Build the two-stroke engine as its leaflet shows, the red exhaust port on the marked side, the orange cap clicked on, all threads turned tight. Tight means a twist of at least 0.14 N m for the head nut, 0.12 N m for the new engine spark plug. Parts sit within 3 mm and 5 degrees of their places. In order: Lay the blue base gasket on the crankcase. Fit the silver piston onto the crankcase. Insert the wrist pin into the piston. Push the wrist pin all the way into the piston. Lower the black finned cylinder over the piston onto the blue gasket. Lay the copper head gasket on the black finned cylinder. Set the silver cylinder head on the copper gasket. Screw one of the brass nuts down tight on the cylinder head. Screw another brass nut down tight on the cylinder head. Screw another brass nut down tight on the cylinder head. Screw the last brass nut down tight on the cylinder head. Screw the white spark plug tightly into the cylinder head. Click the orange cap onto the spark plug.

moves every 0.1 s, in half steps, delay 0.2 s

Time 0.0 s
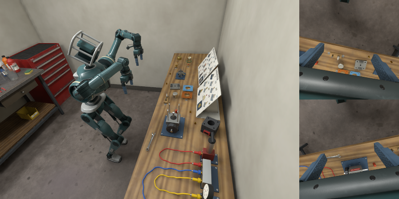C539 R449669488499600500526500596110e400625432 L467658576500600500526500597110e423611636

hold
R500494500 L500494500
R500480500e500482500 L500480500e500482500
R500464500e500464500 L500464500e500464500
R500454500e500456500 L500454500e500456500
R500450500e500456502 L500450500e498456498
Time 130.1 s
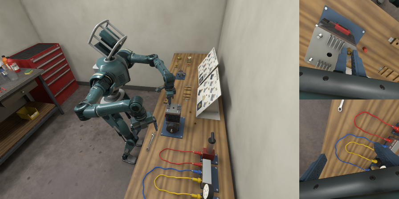C539 R484677389512599497594490532110e404638400 L523696472500600502502498600012e499640542

L499500498501602502500e498500501
L499500498501602502500
L499500498501602502500
L499500498500602500500
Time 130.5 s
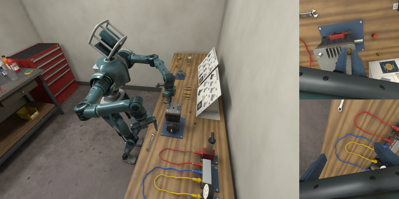C539 R484677389512599497594490532110e404638400 L523696472500600502575499566012e499641542

L499500498500604500500e500500500
L499500498501602502500
L499500498501602502500
L499500498499604502500
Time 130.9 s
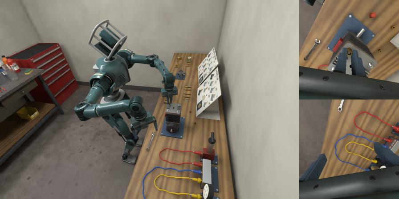C539 R484677389512599497594490532110e404638400 L523696472501600502600499495012e499642542

L499500498499604502500e501500502
L499500498500604500500
L499500498500604500500
L499500498501604502500
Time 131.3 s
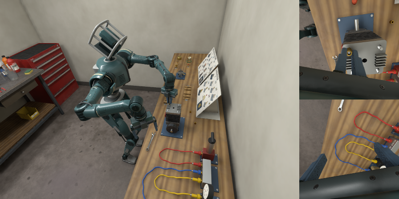C539 R484677389512599497594490532110e404638400 L523696472500600501568501427012e499642542

L499500498501582502500
L499500498500540500500e499494502
hold
hold
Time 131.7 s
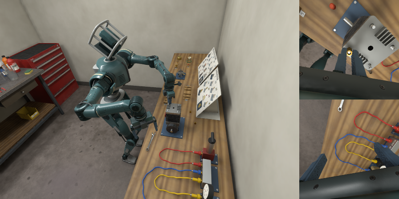C539 R484677389512599497594490532110e404638400 L523696472500600502512502401013e499643542

hold
L499500498500502500510
L499500498500502500507
hold
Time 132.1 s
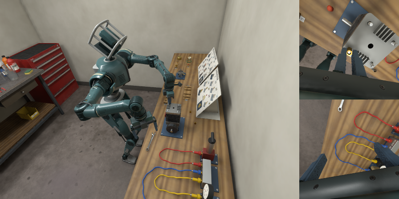C539 R484677389512599497594490532110e404638400 L523696472500600502510502401013e499642542

hold
L501500502
hold
hold
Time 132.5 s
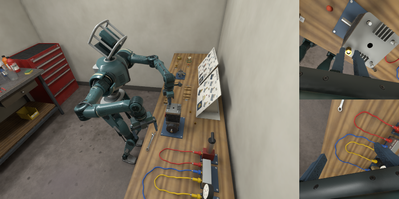C539 R484677388512599497594490532110e404638400 L523696471500600502509502400020e499642542

hold
hold
hold
L502500501
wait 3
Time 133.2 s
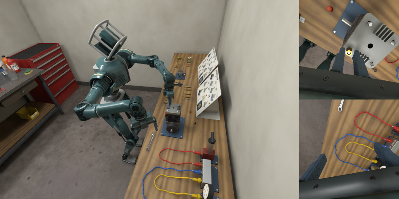C539 R484677388512599497594490532110e404638400 L523696472500600502510502400020e499642542

L499492502500498500500
L500484508500496500500
L503476526498486501500
L505472546498472501500
L508478579499454498500
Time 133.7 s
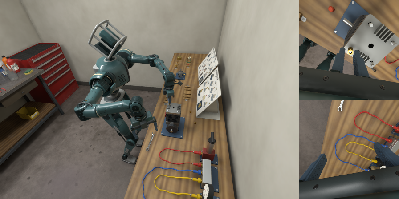C539 R484677388512599497594490532110e404638400 L523693474500600501515501401020e501641546

L510490607500440500512e547484613
L515504625500430500500e540488630
L515512631500426500500e529498635
L514518633501424502500e517502630
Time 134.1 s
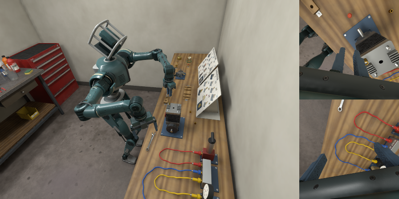C539 R484677388512599497594490532110e404638400 L526690492501600501548500412024e509638562

L513522632501424502500e504504628
L516524633501424502500e493504625
L516524633501424502500
L515526631500424500500
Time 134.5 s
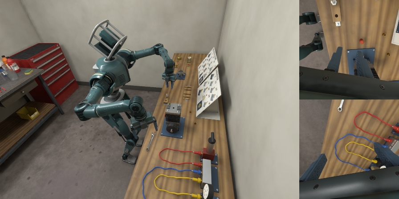C539 R484677388512599497594490532110e404638400 L529694521501600500588499452032e513638591

L516528633500424500500
L515528631501426502500
L515530631501424502500e447510599
L514530627501426502500
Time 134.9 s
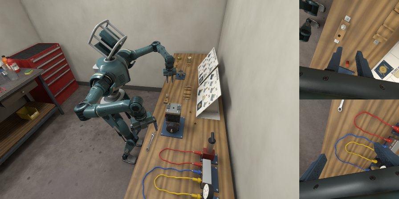C539 R484677388512599497594490532110e404638400 L533701553501600500599499515032e504642623

L515530629502426499500
L515532629502426499500
L514532627500426500500
L516532629500428500500
